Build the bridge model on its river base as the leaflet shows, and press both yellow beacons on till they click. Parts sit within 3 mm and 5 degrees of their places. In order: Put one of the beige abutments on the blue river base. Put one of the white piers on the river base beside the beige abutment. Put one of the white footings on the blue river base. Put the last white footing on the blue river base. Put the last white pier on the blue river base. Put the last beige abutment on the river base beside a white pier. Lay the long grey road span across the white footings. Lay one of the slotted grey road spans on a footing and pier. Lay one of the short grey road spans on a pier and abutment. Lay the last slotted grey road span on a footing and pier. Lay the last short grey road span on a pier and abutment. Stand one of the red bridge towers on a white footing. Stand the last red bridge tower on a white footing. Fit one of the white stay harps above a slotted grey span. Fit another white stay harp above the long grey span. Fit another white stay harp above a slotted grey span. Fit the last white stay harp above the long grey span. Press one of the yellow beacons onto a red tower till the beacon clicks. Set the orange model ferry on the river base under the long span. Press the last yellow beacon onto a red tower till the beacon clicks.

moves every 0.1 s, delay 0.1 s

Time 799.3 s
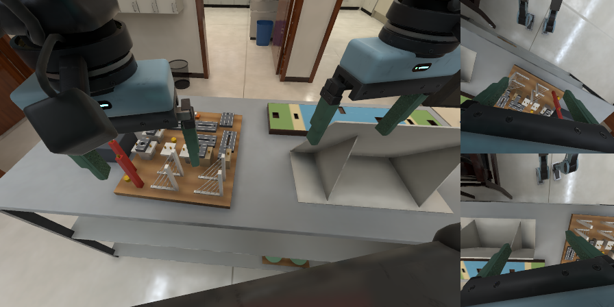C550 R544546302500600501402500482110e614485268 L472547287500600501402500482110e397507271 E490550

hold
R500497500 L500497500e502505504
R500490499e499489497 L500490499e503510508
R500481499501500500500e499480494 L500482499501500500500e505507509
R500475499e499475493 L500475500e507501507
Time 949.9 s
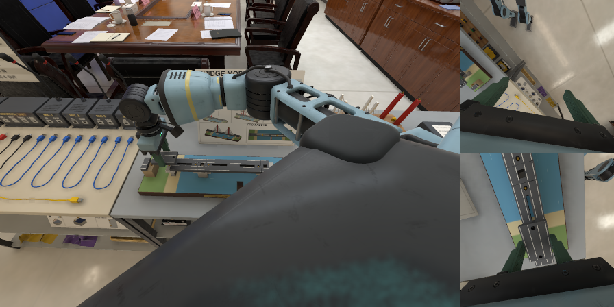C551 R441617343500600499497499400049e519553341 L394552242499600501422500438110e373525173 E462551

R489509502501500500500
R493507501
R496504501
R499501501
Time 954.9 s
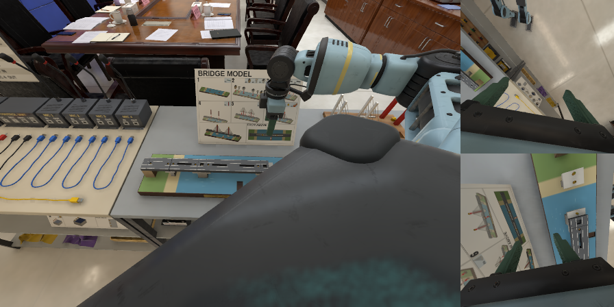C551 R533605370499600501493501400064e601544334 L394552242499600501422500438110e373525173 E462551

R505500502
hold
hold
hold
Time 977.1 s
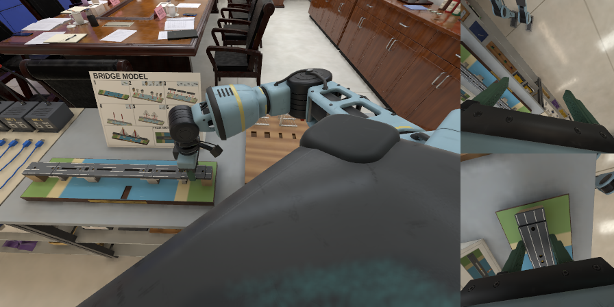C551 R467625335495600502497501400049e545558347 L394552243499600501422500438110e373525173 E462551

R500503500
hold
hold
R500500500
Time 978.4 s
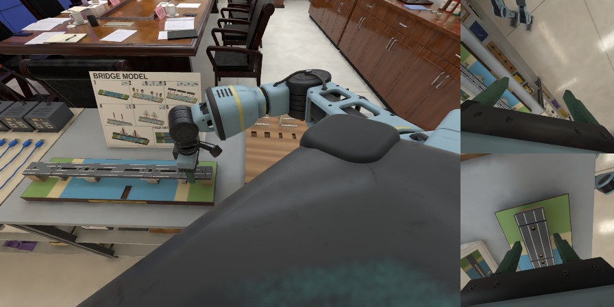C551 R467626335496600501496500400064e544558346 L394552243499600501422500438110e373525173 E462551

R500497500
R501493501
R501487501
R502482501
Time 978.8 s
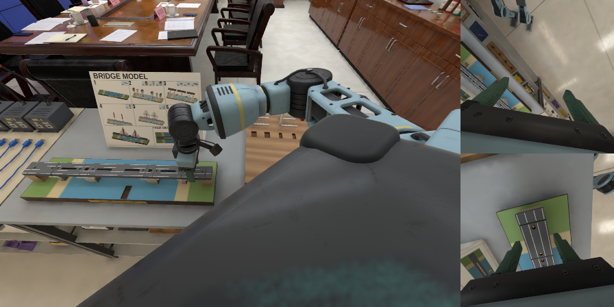C551 R467622335496600501496500400064e545557347 L394552243499600501422500438110e373525173 E462551

R507478504
R515473508
R527473516
R542479524500500499500
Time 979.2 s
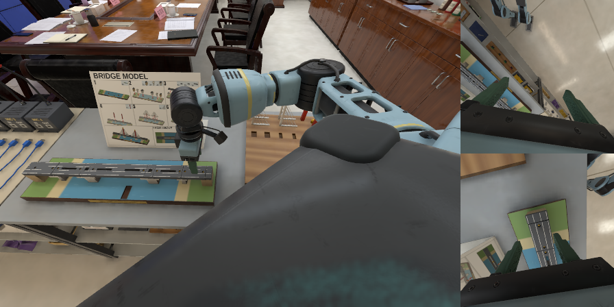C551 R472613338495600501496501400064e549553348 L394552243499600501422500438110e373525173 E462551

R552485530e552486497
R555489531
R555490531499501499500
R555490531
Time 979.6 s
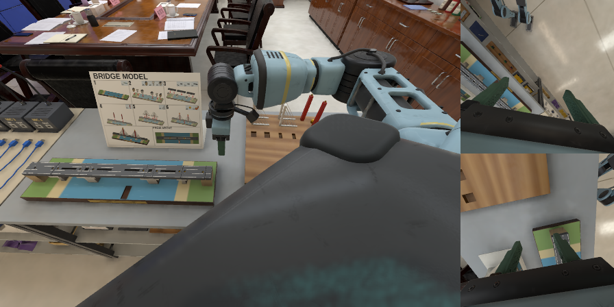C551 R494606351496600501496501400064e570548347 L394552243499600501422500438110e373525173 E462551

R555490532
R555491532
R555492532500501499500
R555493531
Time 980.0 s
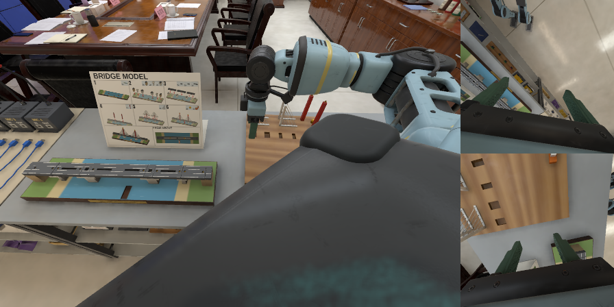C551 R519602365497600500495500400064e591545340 L394552243499600501422500438110e373525173 E462551

R555494531
R555494532500500499500
R556495532
R556496532500501499500
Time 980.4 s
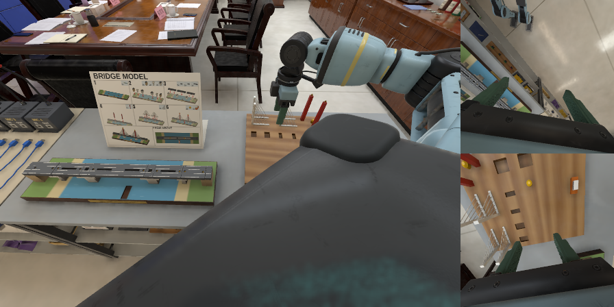C551 R544599379498600500495500400064e604543332 L394552243499600501422500438110e373525173 E462551

R555496532
R555496533
R555497533501500499500
R556498532
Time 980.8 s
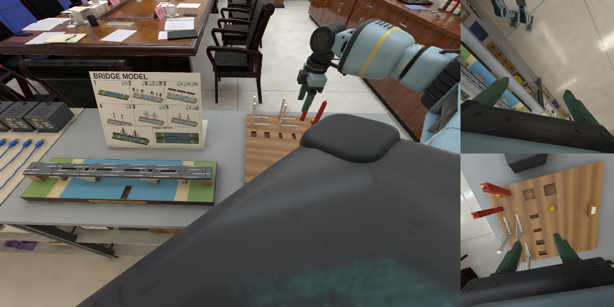C551 R568597394498600500494500400064e609542328 L394552243499600501422500438110e373525173 E462551

R551500529500501498500
R543503526e489498510
R532507520
R521507514
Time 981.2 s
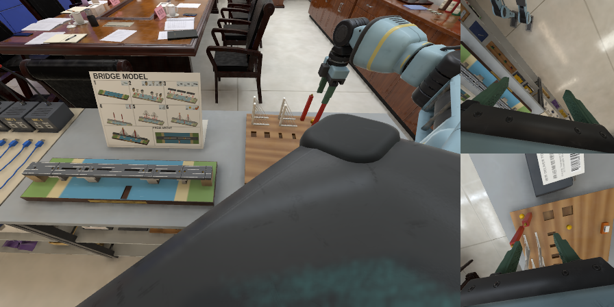C551 R590598406499600500493500400064e606542330 L394552243499600501422500438110e373525173 E462551

R512509508
R507507505
R503504503
R501502501
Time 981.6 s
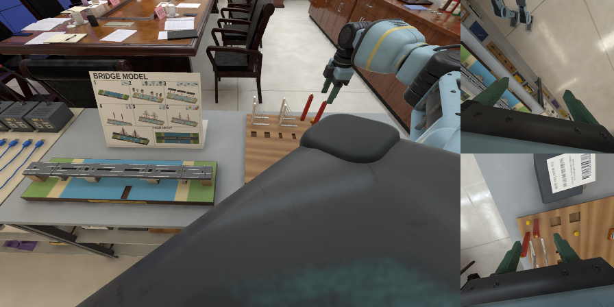C551 R595601409500600500493500400064e603543332 L394552243499600501422500438110e373525173 E462551

hold
hold
hold
R502503500501500500468
R503508499
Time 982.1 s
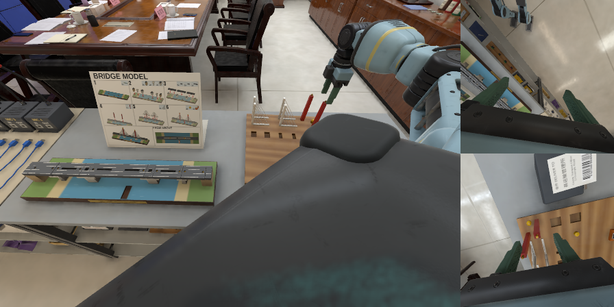C551 R595602409500600500493500400064e603543332 L394552243499600501422500438110e373525173 E462551

R502517499
R500525500
R499525500
R500520500500501500500
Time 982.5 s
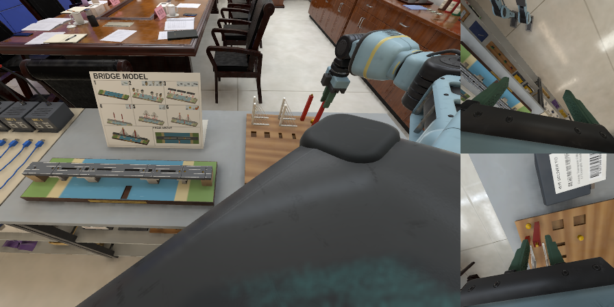C551 R596610409500600501493501400032e603544332 L394552243499600501422500438110e373525173 E462551

R500513500
R500507500
hold
hold
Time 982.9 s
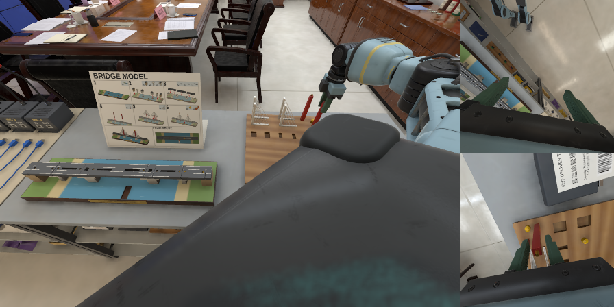C551 R596615409500600501492501400032e602546333 L394552243499600501422500438110e373525173 E462551

hold
R500500500500500500468
hold
hold
hold
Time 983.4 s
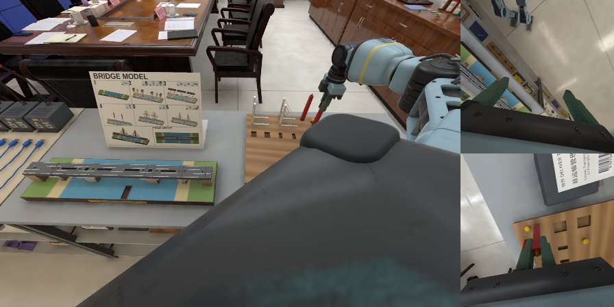C551 R596615409500600501492501400014e602546333 L394552243499600501422500438110e373525173 E462551

hold
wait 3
R500495500
R499490499
R499485499
